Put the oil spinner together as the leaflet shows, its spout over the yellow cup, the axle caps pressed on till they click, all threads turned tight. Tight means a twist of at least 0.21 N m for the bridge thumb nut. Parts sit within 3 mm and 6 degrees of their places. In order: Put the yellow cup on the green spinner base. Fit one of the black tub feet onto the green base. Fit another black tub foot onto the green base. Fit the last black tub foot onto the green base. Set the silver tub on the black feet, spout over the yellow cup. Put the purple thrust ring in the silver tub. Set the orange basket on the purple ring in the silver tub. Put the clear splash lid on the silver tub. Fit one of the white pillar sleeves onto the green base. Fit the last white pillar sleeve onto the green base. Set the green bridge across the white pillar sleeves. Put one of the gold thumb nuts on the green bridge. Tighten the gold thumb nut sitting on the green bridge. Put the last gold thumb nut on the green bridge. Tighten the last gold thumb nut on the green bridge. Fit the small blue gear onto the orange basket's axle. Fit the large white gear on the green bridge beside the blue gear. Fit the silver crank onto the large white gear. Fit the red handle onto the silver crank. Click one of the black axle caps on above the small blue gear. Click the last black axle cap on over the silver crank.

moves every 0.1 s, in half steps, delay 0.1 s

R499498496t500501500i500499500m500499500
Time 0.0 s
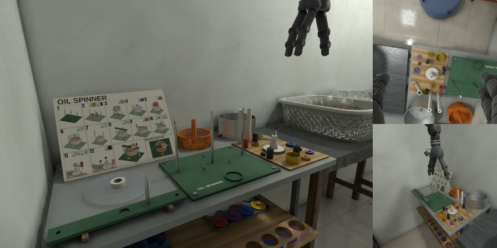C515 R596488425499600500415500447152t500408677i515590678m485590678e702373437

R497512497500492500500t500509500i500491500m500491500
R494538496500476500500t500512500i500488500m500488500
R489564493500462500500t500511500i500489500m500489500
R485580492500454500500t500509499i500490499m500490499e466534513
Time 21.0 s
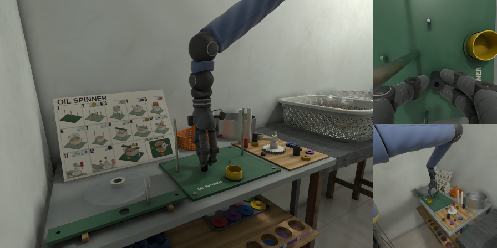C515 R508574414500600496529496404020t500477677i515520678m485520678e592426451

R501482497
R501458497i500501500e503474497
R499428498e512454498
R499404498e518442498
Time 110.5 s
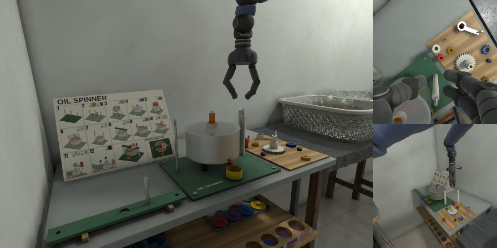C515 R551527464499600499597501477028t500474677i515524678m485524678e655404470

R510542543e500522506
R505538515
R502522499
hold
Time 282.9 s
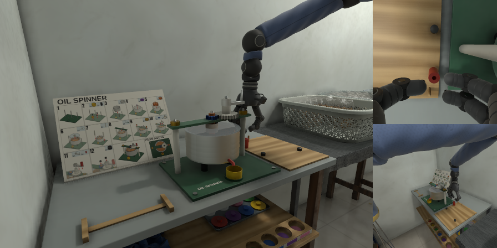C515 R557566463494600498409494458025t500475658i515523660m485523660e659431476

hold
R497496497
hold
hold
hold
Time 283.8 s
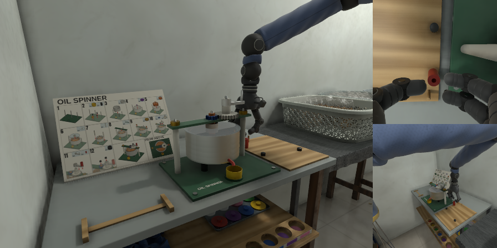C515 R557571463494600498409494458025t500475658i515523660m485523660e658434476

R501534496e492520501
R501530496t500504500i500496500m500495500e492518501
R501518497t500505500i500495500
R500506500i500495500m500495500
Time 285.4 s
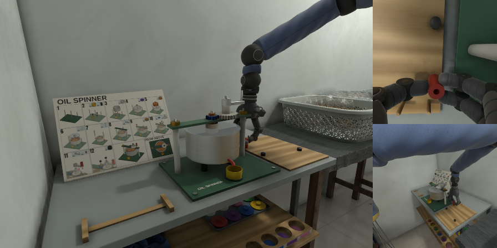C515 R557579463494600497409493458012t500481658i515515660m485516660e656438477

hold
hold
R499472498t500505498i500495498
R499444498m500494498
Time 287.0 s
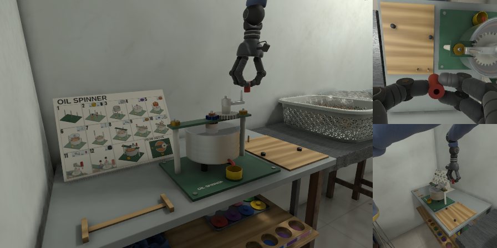C515 R556515459493600497410492458012t500481658i515515660m485515660e667404472

R458462417501496497500e443452481
R456486411499496498500e441480488
R465504432e452500495
R479512456498498501500
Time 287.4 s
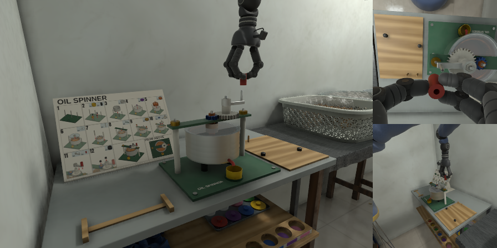C515 R548511444494600498410494456012t500481658i515515660m485515660e657397469

R493510479
R499504492
hold
hold
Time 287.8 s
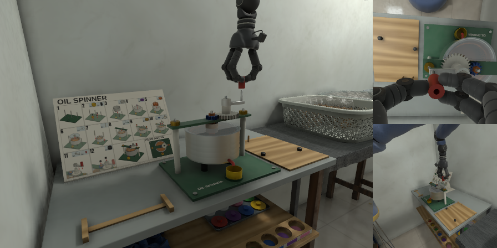C515 R546513441494600497411493455012t500481658i515515660m485515660e653398469

R499498496
hold
hold
R501498496
R501498496
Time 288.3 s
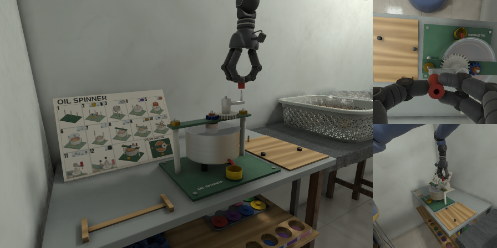C515 R546513441494600497411493455012t500481658i515515660m485515660e653398469

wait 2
R501498497
R504500499501500502500
R504502499501500504500
R504502499
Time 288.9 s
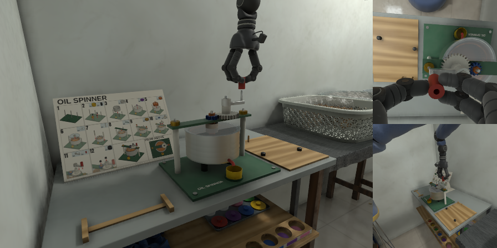C515 R546513441493600497411492455012t500481658i515515660m485515660e654399469

R503504497501500502500
R501506497
R499508498
R499508498
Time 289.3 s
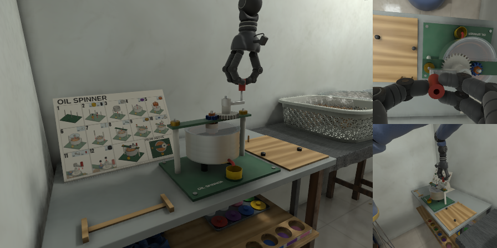C515 R547515441492600497411491455012t500481658i515515660m485515660e655400469

R501506496
hold
hold
hold
hold
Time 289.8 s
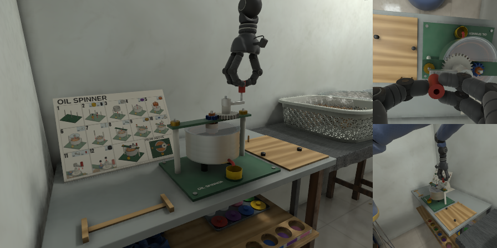C515 R547516441492600497411491455012t500481658i515515660m485515660e655401470

hold
R501496497
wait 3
R501518496
R501536496
R499536496e494520506
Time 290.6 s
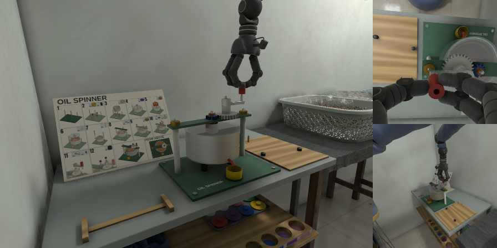C515 R547519441492600497411491455012t500481658i515515660m485516660e654402470

R499522496t500505498i500496498m500495497e497512503
R501508496t500502499i500499499m500498499e499510503
R501498496t500499500i500501500m500501500e503506503
Rt500498500i500502500m500502500e503502501
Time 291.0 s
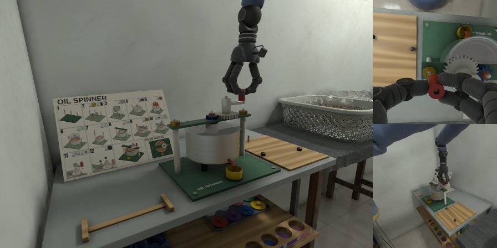C515 R547524441492600497411491455013t500480658i515515660m485516660e653404471

Rt500496500i500504500m500504500
Rt500495500i500505500m500504500
Rt500494500i500508500m500507500
Rt500497500i500506500
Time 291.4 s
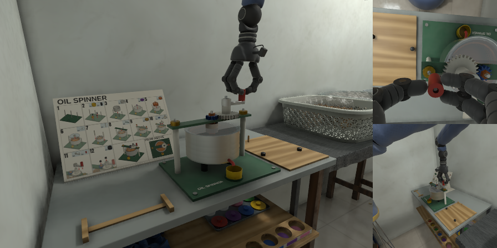C515 R546523441492600497411491455021t500476658i515519660m485520660e653404471

R501496497t500499500
R501492497
R505468496
R513446496500496500500t500504500i500497500m500497499
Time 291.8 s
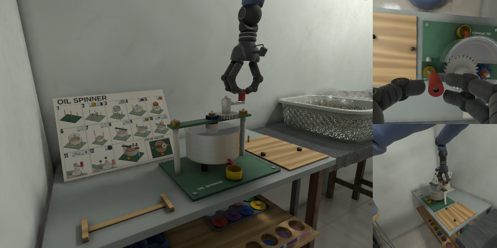C515 R547523441492600497411491455028t500474658i515524660m485524660e653404471

R530444496501476497500i500498500m500498499e532472496
R547458497504454494500i500497500m500497500e534470495
R562476496506438494500i500499499m500499499e536476494
R568496496506432494500i500499500m500499500e539486498
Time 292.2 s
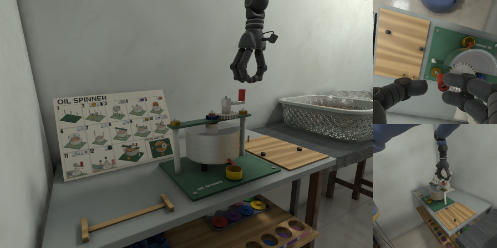C515 R555513441494600498424494436022t500478658i515522660m485522660e660398469

R568524496506434492500i500498499m500499499e530502503
R558550498506444492500t500499500i500501500m500501500e515518508
R537580498504466494500t500501500i500499500m500499500e498538513
R514600498t500500501i500500501m500499501e482554516
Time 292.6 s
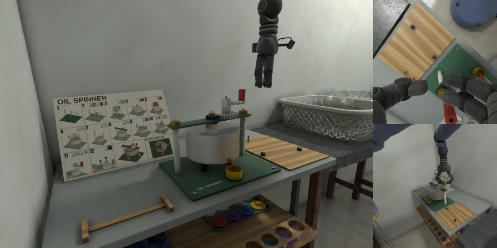C515 R568520441499600501459500409021t500478658i515521659m485522659e666398470

R503610495m500499501e474562517
R501610496t500499500e476564516
R501610497e480564515
R501610497e475570513
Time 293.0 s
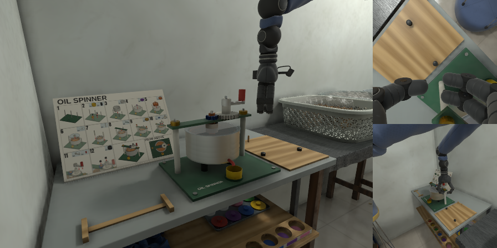C515 R569544441500600501461501408021t500478659i515521660m485521660e660409473

R501610497e477570512
R499606496
R499586496e495576510
R501560497e509572510
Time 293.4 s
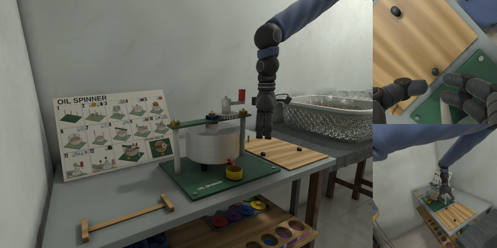C515 R569568441501600501461501408021t500477659i515521660m485521660e654423475

R501530497e513550506
Re509522503
hold
hold
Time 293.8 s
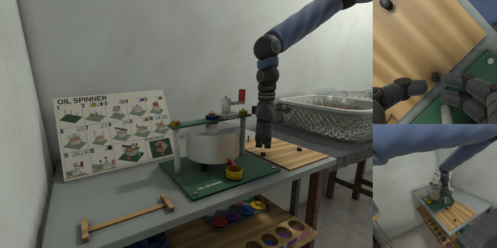C515 R569574441500600501460501408021t500477659i515521660m485521660e654433476

R499518498
R497538499e499544503
R499546498e503558503
R501540497t500504500i500496500m500496500e505550503
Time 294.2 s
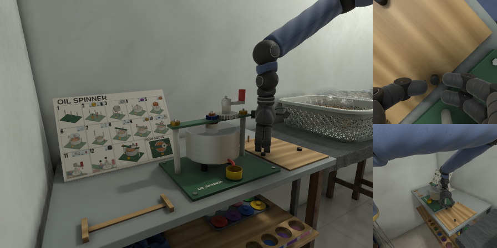C515 R568581441500600501460501408021t500477659i515521660m485521660e654440476

R501526497t500505500i500495500m500495500
R499510496t500505500i500495500m500495500
Rt500504500i500495500m500495500
Rt500503500i500495500m500495500
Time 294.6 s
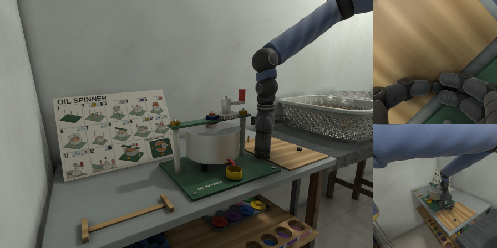C515 R568584441500600501460501408012t500482658i515516660m485516660e654443476

Rt500503500i500495500m500495500
Rt500498500i500495500m500498500
Rt500501499i500499499m500499499
Rt500503497i500498498m500498498
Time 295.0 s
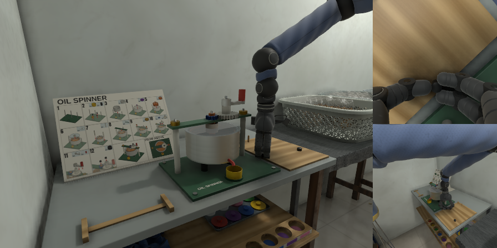C515 R568584441500600501460501408007t500483659i515512660m485513660e654443476

Rt500506497i500498498m500497498
R501494497
R501486497t500505498i500497499m500496498
R499464498i500496499
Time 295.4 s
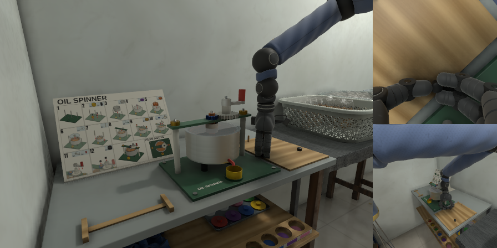C515 R569584441500600501460501408005t500484657i515512659m485512659e654443476

R499440498
R499416498e521454501
R501398497e525444500
R501390496e525440498
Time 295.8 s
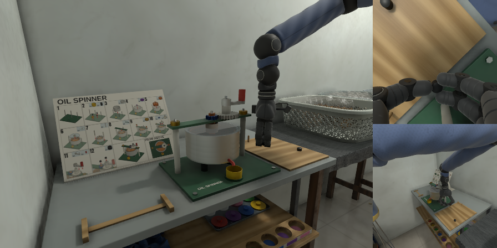C515 R569571441499600501460501408005t500485657i515512660m485512659e657437477

R501388496e520444496
R499388498e522444495
R499388498e521444493
R497390497e518444492
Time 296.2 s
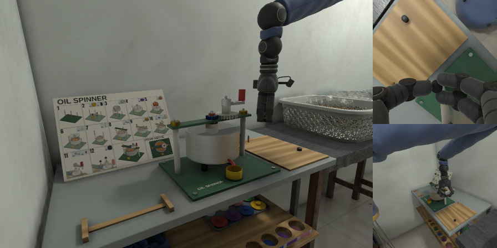C515 R569547441499600501460501408005t500485657i515512660m485512659e663424476

R492390494e511446490
R478392490e494446487
R460400486e472442484
R437416481e441420473
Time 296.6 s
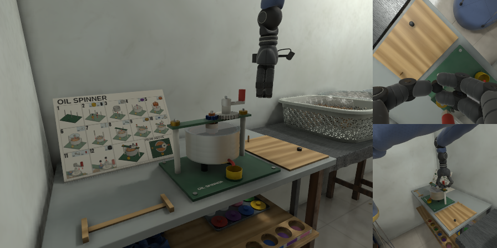C515 R566524440499600501460501408005t500485657i515512660m485512659e665412474

R418434474e417400460
R406454470e407422461
R400474470i500495498m500495499e406466470
R398490471e403494475
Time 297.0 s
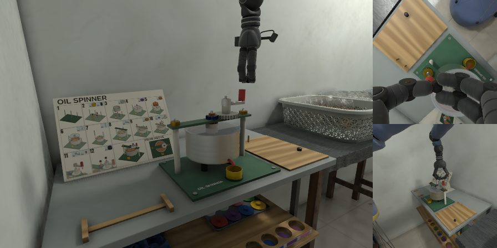C515 R548512435500600501460501408005t500485657i515512660m485512659e649393466

R398500471e403504475
R401516469e403514475
R410536471e408528478
R431562476e424544487
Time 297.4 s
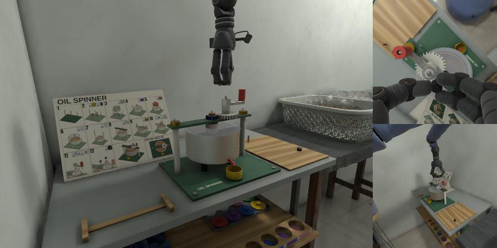C515 R526515429501600501460501408005t500485657i515512660m485511660e627393460

R455580483e444556497
R478574490e468552504
R494556496e485540507
R501530497
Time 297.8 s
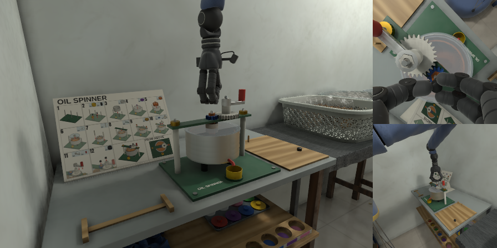C515 R517531427500600501460501408005t500485657i515512660m485511660e612403458

R503512497
hold
hold
hold
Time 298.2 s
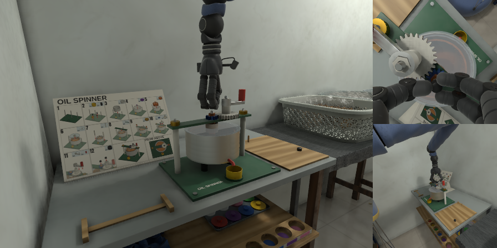C515 R517533426500600501460501408005t500485657i515512660m485511660e612404458

R499498498
R499500498499500503500
R499500498497500503500
R501500497497500503500
R501500496497500503500
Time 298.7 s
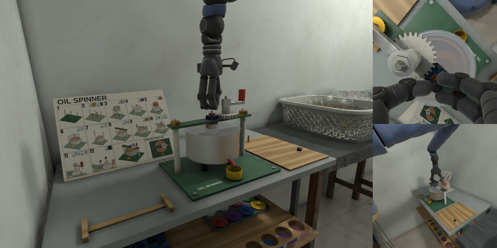C515 R517533427498600499460498408005t500485657i515512660m485511660e614405460

Rt500504499i500495497m500495497
R499500498496500501500
R499500498497500503500
R499502498
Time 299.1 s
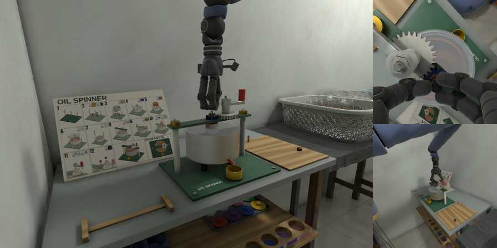C515 R517534427497600497460496408005t500484658i515511659m485511660e615406460

R501504496
R501506496498500501500
R499506496
R499508496
